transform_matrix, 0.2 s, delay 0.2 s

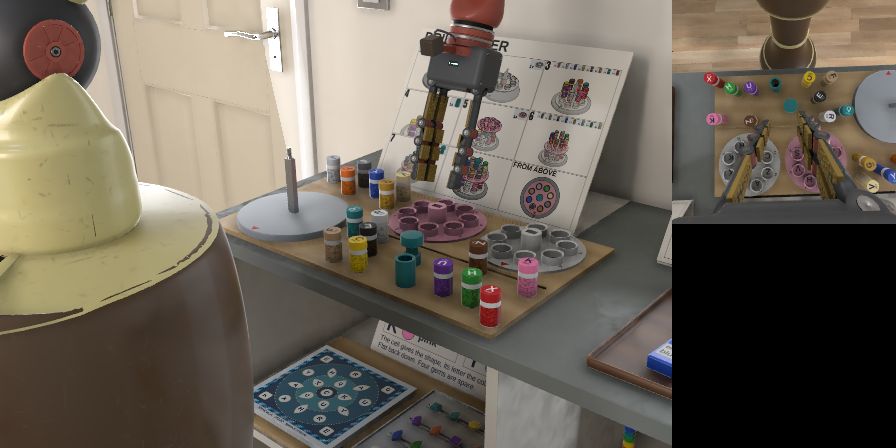R 586 -49 144, -35 0 -94, -1 100 1, 43. Base. Camera -297 -745 550, 64 66 -40, 71 -71 -5
matrix: -0.938 -0.012 -0.347 0.586 -0.014 1.000 0.004 -0.049 0.347 0.008 -0.938 0.144; gripper: 0.043
base: 0.000 0.000 0.000

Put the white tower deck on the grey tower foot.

matrix: -0.939 -0.014 -0.344 0.587 -0.014 1.000 -0.002 -0.053 0.344 0.003 -0.939 0.141; gripper: 0.040
